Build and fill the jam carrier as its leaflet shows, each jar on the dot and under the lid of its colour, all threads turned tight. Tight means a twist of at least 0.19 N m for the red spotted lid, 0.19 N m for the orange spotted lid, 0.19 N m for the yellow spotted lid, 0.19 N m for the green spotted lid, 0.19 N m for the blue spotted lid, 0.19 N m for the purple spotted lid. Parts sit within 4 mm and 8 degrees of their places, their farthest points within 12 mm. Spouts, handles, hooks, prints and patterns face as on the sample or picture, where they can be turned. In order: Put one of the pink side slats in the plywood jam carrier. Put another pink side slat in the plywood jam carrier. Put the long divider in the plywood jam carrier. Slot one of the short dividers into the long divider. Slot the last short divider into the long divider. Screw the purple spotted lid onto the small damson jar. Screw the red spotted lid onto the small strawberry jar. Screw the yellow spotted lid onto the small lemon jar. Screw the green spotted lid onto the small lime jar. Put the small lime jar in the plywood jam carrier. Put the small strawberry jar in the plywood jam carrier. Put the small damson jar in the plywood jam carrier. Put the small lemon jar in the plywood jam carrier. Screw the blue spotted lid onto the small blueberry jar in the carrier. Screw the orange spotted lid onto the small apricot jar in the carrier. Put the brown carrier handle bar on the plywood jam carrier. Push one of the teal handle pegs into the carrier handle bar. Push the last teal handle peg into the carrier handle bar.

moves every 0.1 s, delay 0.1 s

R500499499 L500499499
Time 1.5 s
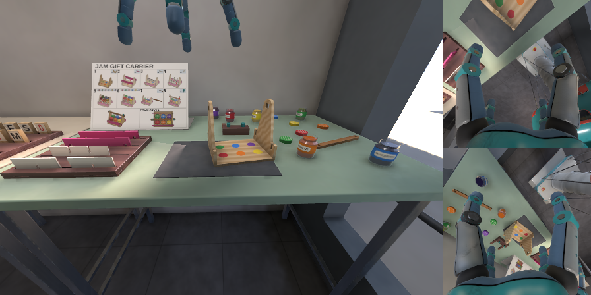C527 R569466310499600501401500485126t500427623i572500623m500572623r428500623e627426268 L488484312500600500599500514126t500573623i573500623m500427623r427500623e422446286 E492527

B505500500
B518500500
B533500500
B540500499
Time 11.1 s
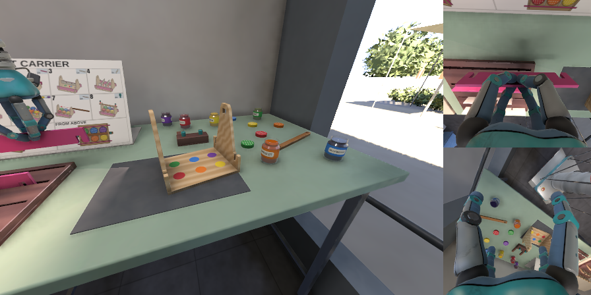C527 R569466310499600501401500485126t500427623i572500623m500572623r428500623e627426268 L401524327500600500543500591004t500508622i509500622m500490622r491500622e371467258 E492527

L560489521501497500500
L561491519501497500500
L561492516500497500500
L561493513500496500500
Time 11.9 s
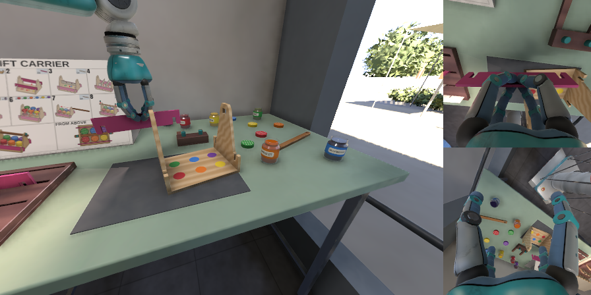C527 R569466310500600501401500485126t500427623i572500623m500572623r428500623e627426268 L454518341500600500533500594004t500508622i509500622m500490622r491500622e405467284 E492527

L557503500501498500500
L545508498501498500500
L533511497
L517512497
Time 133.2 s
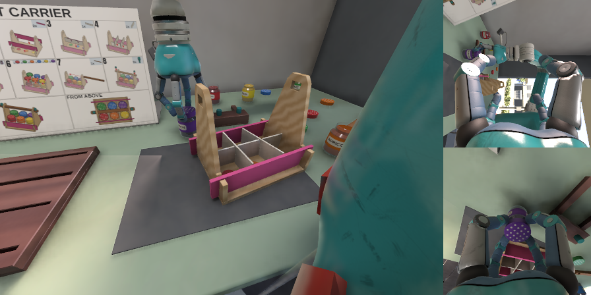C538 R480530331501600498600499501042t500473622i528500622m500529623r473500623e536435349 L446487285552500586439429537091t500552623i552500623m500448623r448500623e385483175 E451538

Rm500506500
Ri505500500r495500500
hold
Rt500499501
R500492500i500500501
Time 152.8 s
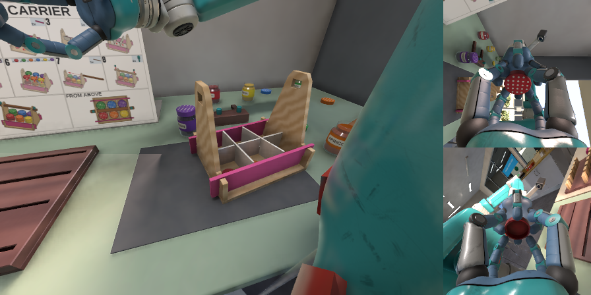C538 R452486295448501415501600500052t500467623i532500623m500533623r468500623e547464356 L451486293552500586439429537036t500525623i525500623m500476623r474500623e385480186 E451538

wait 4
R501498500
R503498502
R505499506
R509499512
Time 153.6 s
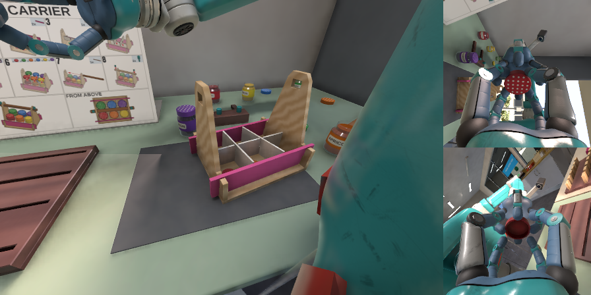C538 R452485295448501415501600500056t500465623i534500623m500534623r466500623e548464356 L451486293552500586439429537036t500525623i525500623m500476623r474500623e385480186 E451538

R511499516501499500500
R508498511 Le501504498
R503498504 Le502509497
R501499500
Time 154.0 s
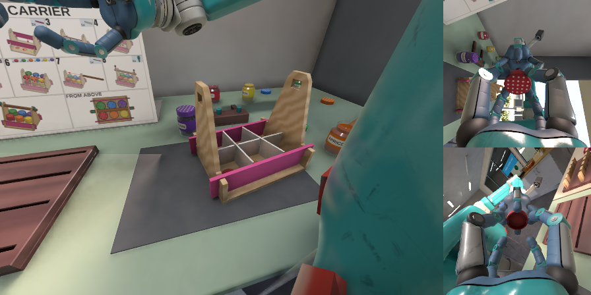C538 R456486301449501414501600501056t500465623i534500623m500534623r466500623e551463356 L451487293552500586439429537036t500525623i525500623m500476623r474500623e385481186 E451538

Le502509498
hold
Le502508499
hold
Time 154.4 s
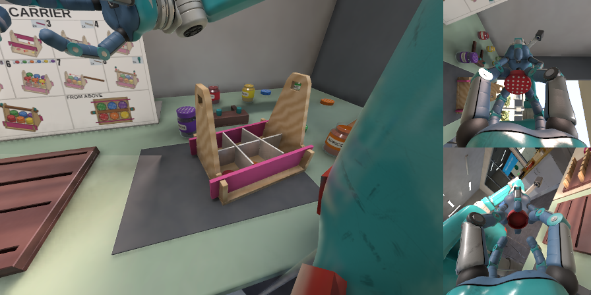C538 R456486301449501414501600501056t500465623i534500623m500534623r466500623e552463356 L451487293552500586439429537036t500525623i525500623m500476623r474500623e386485185 E451538

Lt500483493i477501489r524501489e502508499
hold
Li477501489r524501489e502507499
Li477501489m499523489r524501489
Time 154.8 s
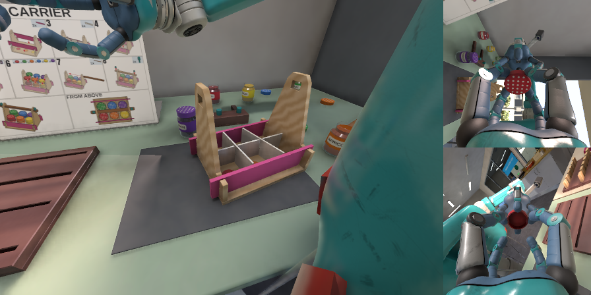C538 R456486301449501414501600501056t500465623i534500623m500534623r466500623e552463356 L451487293552500586439429537036t500526623i525500623m500476623r474500623e387487184 E451538

Li477501489m499523489r524501489e502508498
Li477501489m499523489r524501489
Li477501489m499523489r524501489e503508499
Li477501489m499523489r524501489
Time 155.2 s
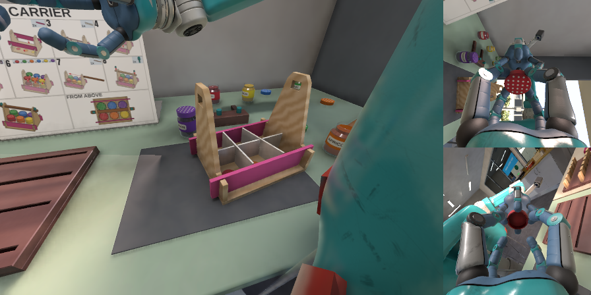C538 R456486301449502414501600501056t500465623i534500623m500534623r466500623e552463356 L451487293552500586439429537036t500526623i525500623m500476623r474500623e387490184 E451538

R507499507504500498500 L501500499499500501500i477501489m499523489r524501489e502506499
R516499518510498496500 L502500499i477501489m499523489r524501489e501503500
R524499525517497493500 L506504498494500504500i477501489m499523489r524501489e497492503
R527499525523496490500 L509509497488500507500i477502489m499523489r524502489
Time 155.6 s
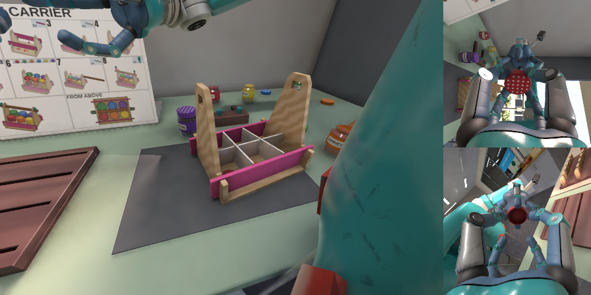C538 R459486305450509414504600508056t500465623i534500623m500534623r466500623e554459356 L451487293552501586440429537036t500526623i525500623m500476623r474500623e388492184 E451538

R528499524527495489500 L512515496482500511500i477502489m499523489r524502489
R528499523529495488500 L516521495476500515500i477502489m499523489r524502489
R528499523530495487500 L517524494473500517500i477502489m499523489r524502489
R528499523530494487500e510471490 L519525494471500517500i477502489m499523489r524502489
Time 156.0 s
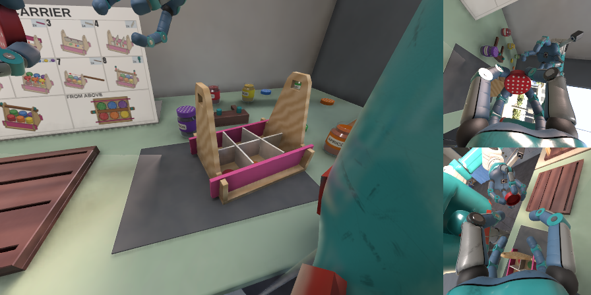C538 R471488316459548423517587545056t500465623i534500623m500535623r466500623e563444353 L456495291549531581451433555036t500526623i525500623m500476623r474500623e386478190 E451538

R528499523530494487500e508474490 L519526494470500518500i477502489m499523489r524502489e515453546
R528500523530494487500 L519526495471501518500i477502489m499523489r524502489
R528501522530495488500 L519527495471501518500i477502489m499523489r524502489
R528501522530495488500 L519527495471500518500i477502489m499523489r524502489
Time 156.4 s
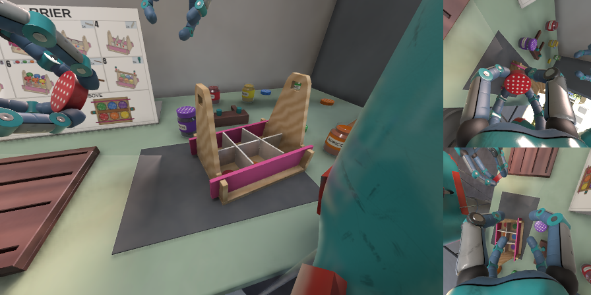C538 R483489327478584450526554580056t500465623i534500623m500535623r466500623e567433349 L464508288535573558466452581036t500526623i525500623m500476623r475500623e391458210 E451538

R526500520528495488500 L520526495471500518500i477502489m499523489r524502489
R523500517524495489500 L519526495472500517500i477502489m499523489r524502489
R517500513518496492500 L517527495476500514500i477502489m499523489r524502489
R511500508512498495500 L513527496482500511500i477502489m499523489r524502489
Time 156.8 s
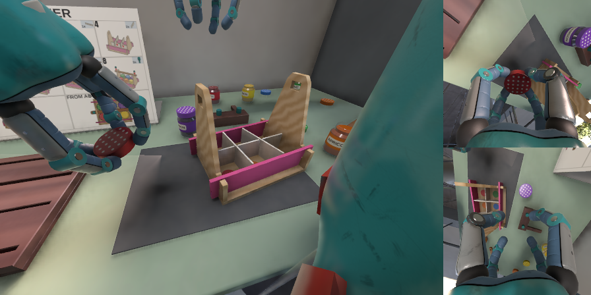C538 R495490336496599488526513596056t500465623i534500623m500535623r466500623e569429346 L471521286512597520475484595036t500526623i525500623m500476623r475500623e410450232 E451538

R505499503506499498500 L508526498489500508500i477502489m499523489r524502489
R502499500 L504526499494500504500i477502489m499523489r524502489
L502523499i477502489m499523489r524502489
L501519499i477502489m499523489r524502489
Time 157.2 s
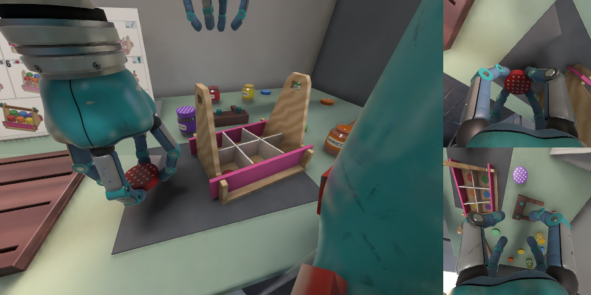C538 R498491339500600499525500597056t500465623i534500623m500535623r466500623e569428346 L474534284500600500476500597036t500526623i525500623m500476623r474500623e422457241 E451538

L501514499i477502489m499523489r524502489
L501509500i477502489m499523489r524502489
L501506500i477502489m499523489r524502489
L500503499i477502489m499523489r524502489
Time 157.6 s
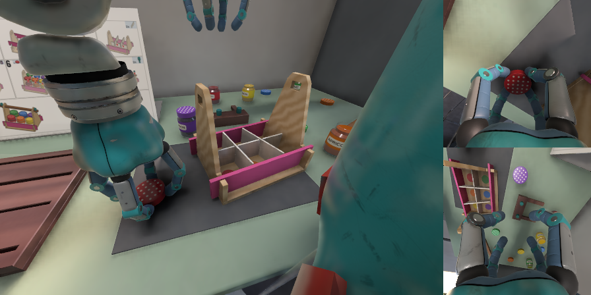C538 R498491339500600499525501597056t500465623i534500623m500535623r466500623e569428346 L475541284500600500476500597036t500526623i525500623m500476623r474500623e422461242 E451538

L500501499i477502489m499523489r524502489
Li477502489m499523489r524502489
Li477502489m499523489r524502489
Li477502489m499523489r524502489
Lt500485493i479502490m499521490r522502490
Lt500493498i490501497m500510497r510501497
Lt500501500i500500501m500499500r499500500
Lt500502500i502500500m500498500r498500500
Lt500503500i503500500m500497500r498500500
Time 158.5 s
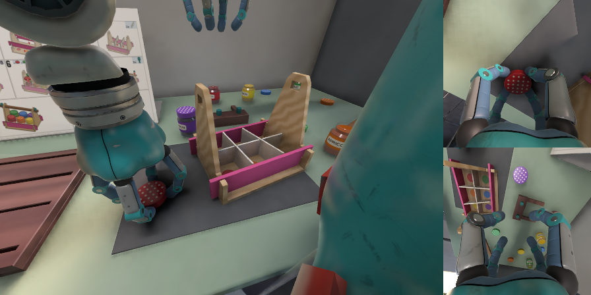C538 R498491339500600499525501597056t500465623i534500623m500535623r466500623e569428346 L475542284500600500476500597038t500527623i525500623m500475623r473500623e422462242 E451538

Lt500503500i504500500m500496500r497500500
Lt500506500i508500500m500492500r494500500
Lt500507500i509500500m500491500r493500500
Lt500507501i509500501m500491501r492500501
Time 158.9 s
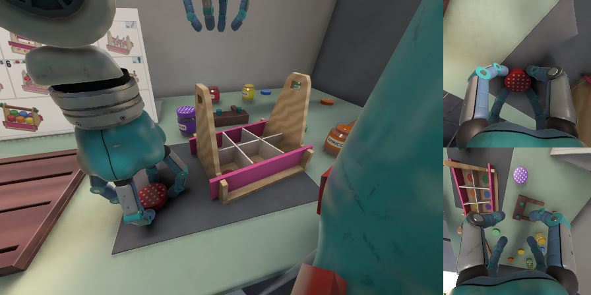C538 R498491339500600499525501597056t500465623i534500623m500535623r466500623e569428346 L475542284500600500476500597047t500531623i530500622m500470622r470500622e422462242 E451538

Lt500506501i507500501m500493501
Lr494500501
Lt500503500r496500501
Lt500496499i496500499m500505499r505500499
Lt500488497i485500496m500515496r515500496
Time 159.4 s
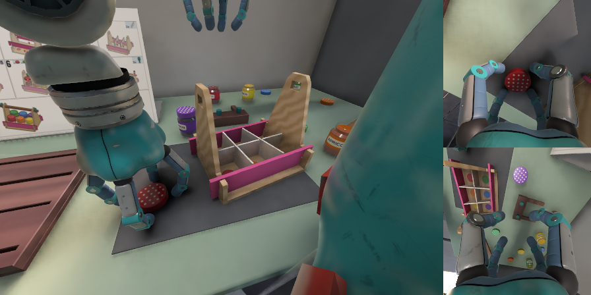C538 R498491339500600499525501597056t500465623i534500623m500535623r466500623e569428346 L475542284500600500476500597058t500536623i535500623m500465623r465500623e422462242 E451538

Lt500480494i474500491m500526491r526500491
L500497500t500481493i474500489m500526489r526500489
L500492500t500491498i487500496m500512497r514500496
R499499497500498500500 L500485499t500499500i497500500m500501501r503500500e499487499
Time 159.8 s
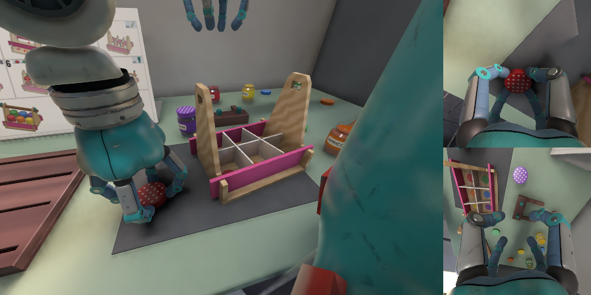C538 R498491339500600499525501597056t500465623i534500623m500535623r466500623e569428346 L475541284500600500476500597036t500527621i525500620m500476620r475500621e422462242 E451538

R497499492500495500500 L499478498501500499500t500504501i505500502m500493502r495500502e494485496
R493500484500490500500e488494499 L494472497506500497500t500501500i501500500m500498500r499500500e483483488
R488501476500485500500 L487469494510500494500t500499500i498500499m500502499r502500499e470481478
R483502466501480500500 L479467491516500490500t500501500i501500499m500499499r499500499
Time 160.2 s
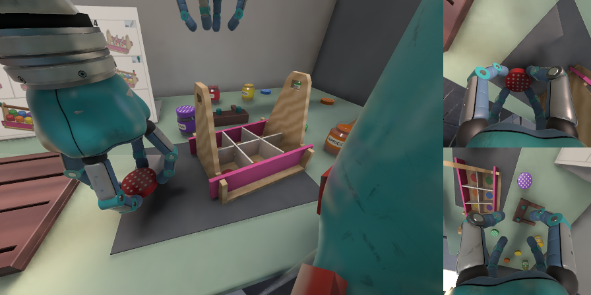C538 R495491334500600499514501599056t500465623i534500623m500535623r466500623e567427345 L473531283503600506476495597042t500529622i528500622m500473622r472500622e419456239 E451538

R480504460500475500500 L474468488522500486500t500504500i503500500m500496500r496500500
R478504456500472500500 L469469486525500484500t500509501i510500501m500490501r490500501
R477504453500471500500e457492497 L468469484526500484500t500517501i518500502m500482502r482500502
R478505454500472500500e455492494 L468469484527500483500t500519500i521500501m500479501r480500501
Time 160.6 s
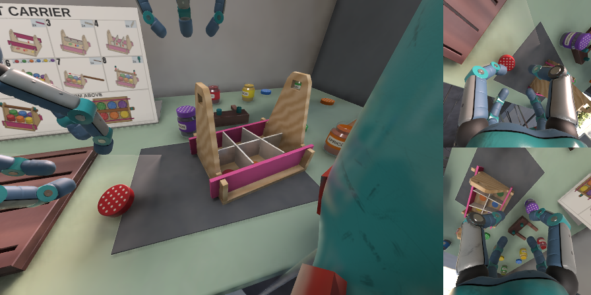C538 R487493317501600500476500597056t500465623i534500623m500535623r466500623e553424346 L461518279523590538472469591054t500535623i533500622m500467622r466500622e398451218 E451538

R479506455500473501500e454495491 L467470485527500483500t500514500r485500500
R482512459500477501500e457500491 L467471485527499484500i509500500m500491500r491500500
R486518463499481500500e458504490 L468471485527499483500
R491525468499487500500 L469471486527500483500m500498500
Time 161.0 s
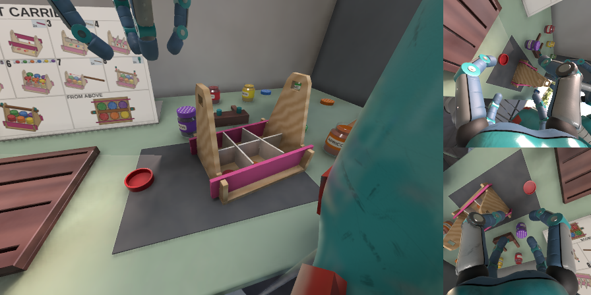C538 R478498298500600501441500581056t500465623i534500623m500535623r466500623e533422342 L447504273542559569461443572089t500552623i551500623m500449623r449500623e383458183 E451538

R494531473500493500500 L469471487527500484500
R498536479500497501500 L471473489525500485500m500499500e504480468
R500539483 L474475490522500486500e504492479
R500537487 L482481492517500489500e502502487
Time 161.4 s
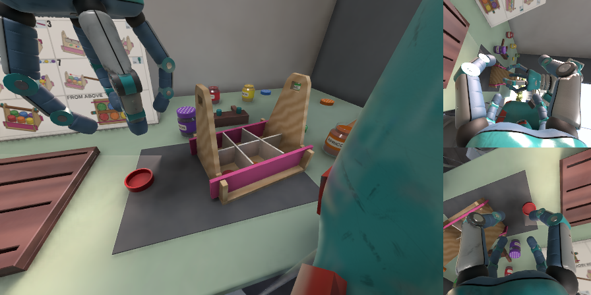C538 R475513287500600501433499575056t500465623i534500623m500535623r466500623e517427338 L434492268551518584446430547090t500552623i552500623m500448623r448500623e384455161 E451538

R501535491500500500500 L488487494512500493500e501505493
R501530496 L494492497507500496500
R501524498
R501517499
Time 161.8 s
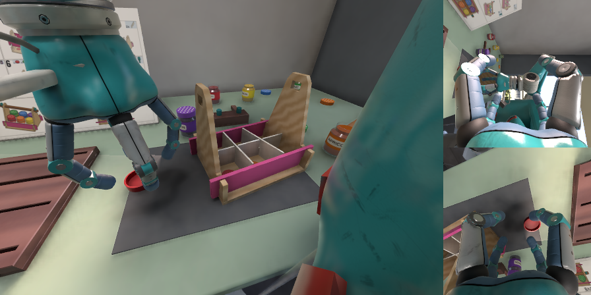C538 R475528284500600501433500575056t500465623i534500623m500535623r466500623e507436337 L429487266551500586439429536091t500552623i552500623m500448623r448500623e384456157 E451538

R500510500
R500504500
hold
hold
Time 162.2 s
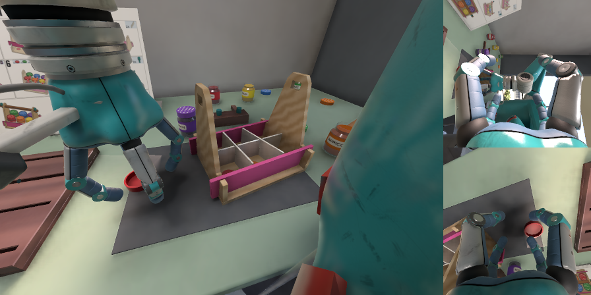C538 R475532284500600501434500575056t500465623i534500623m500535623r466500623e505440337 L429487266551500586439429536091t500552623i552500623m500448623r448500623e384456157 E451538

hold
R497497503
R493495507
R487493512e504495501
R482493516
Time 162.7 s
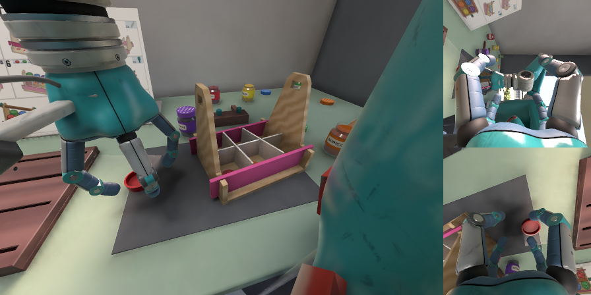C538 R473531286500600501433500575056t500465623i534500623m500535623r466500623e506440337 L429487266551500586439429536091t500552623i552500623m500448623r448500623e384456157 E451538

R484496514499500500500 L500498499
R490501509
R495504504
R499505501
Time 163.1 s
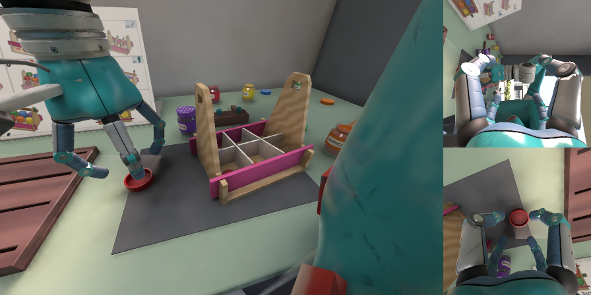C538 R467531291500600499434501575056t500465623i534500623m500535623r466500623e507440338 L429487266551500586439429536091t500552623i552500623m500448623r448500623e384456157 E451538

R500503500
hold
R501499499
R501499499
hold
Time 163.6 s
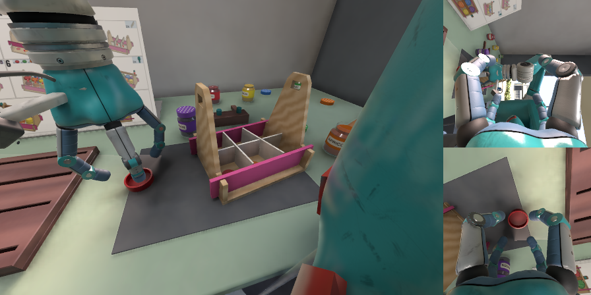C538 R467532292500600500434500575056t500465623i534500623m500535623r466500623e507441338 L429487266551500586439429536091t500552623i552500623m500448623r448500623e384456157 E451538

hold
R501501500
R501504500
R500508500
R500511500
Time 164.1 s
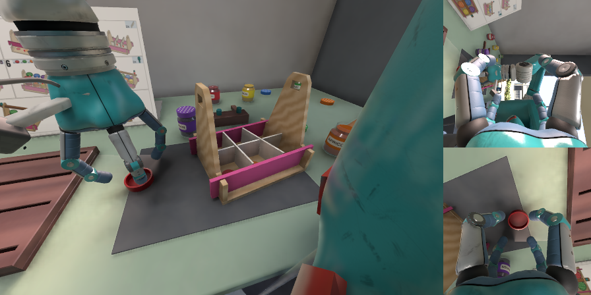C538 R467534292500600500434500575056t500465623i534500623m500535623r466500623e507442338 L429487266551500586439429536091t500552623i552500623m500448623r448500623e384456157 E451538

R501513499501500500500
R501512499t500503500i496500500m500496500r503500500
R500509499t500504500r504500500
R500505500i496500500m500496500
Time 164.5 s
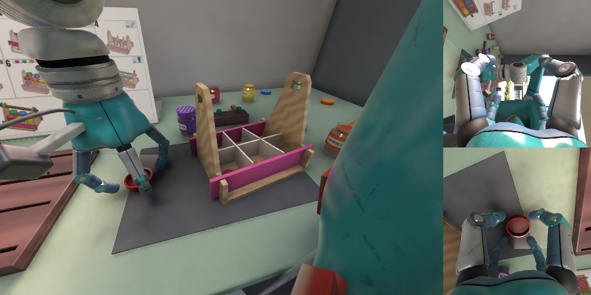C538 R466540292500600500434500575051t500468623i532500623m500532623r468500623e504446338 L429487266551500586439429536091t500552623i552500623m500448623r448500623e384456157 E451538

R501502500t500504500i496500500m500496500r504500500
Rt500504500i496500500m500496500r504500500
Rt500504500i496500500m500496500r504500500
Rt500504500i496500500m500496500r504500500
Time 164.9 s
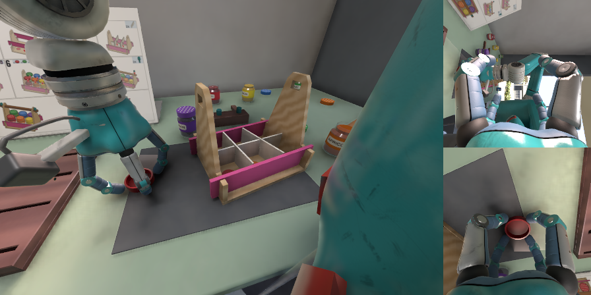C538 R467541292500600500434500575043t500472623i528500623m500528623r472500623e504447338 L429487266551500586439429536091t500552623i552500623m500448623r448500623e384456157 E451538

Rt500504500i496500500m500496500r504500500
Rt500499500i501500500m500501500r504500500
Rt500507497i489500496m500489496r511500496
R500498500t500516493i477500489m500476489r522500490
R500494500t500522489i468500482m500468482r530500483
R500487500m500470484 Lt500496500i496500500m500504500r504500500
